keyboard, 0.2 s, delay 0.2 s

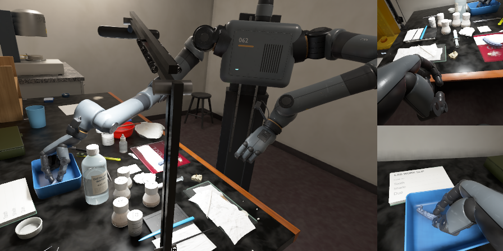R -377 427 573, 15 88 -46, -99 14 -6, 0, tips 17 37 123, 24 56 125, 6 45 66, -13 42 59. L 217 389 704, -29 90 32, 58 -10 81, 3, tips 17 -33 108, 25 -60 109, 6 -44 75, -13 -40 67. Camera 454, 3 37 93, 100 -7 0

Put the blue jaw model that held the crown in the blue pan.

-
